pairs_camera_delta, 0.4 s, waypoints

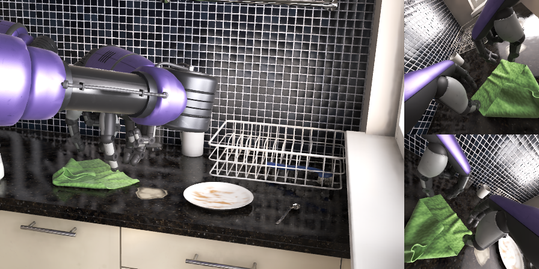R -240 77 1678, -4 96 27, 54 -21 82, 44, tips 26 47 218, 41 117 219, 11 117 219, -17 70 115, -37 68 104. L -363 31 1826, -4 96 27, -95 5 -30, 45, tips 26 -46 218, 41 -118 219, 11 -118 219, -17 -70 115, -37 -68 104. Camera 614, 4 -96 -27

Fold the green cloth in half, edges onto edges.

R: position x=+0 y=+41 z=+10 rotation rx=+0.0 ry=+0.7 rz=+0.3 grip=+1 thumb thumb_x=+0 thumb_y=-1 thumb_z=+0 ring ring_x=+0 ring_y=+0 ring_z=+0 little little_x=+0 little_y=+0 little_z=+0 | L: position x=-2 y=+39 z=+12 rotation rx=+0.1 ry=-0.7 rz=-0.1 grip=+1 thumb thumb_x=+0 thumb_y=+0 thumb_z=+0 index index_x=+0 index_y=+0 index_z=+1 ring ring_x=+0 ring_y=+0 ring_z=+0 little little_x=+0 little_y=-1 little_z=+0
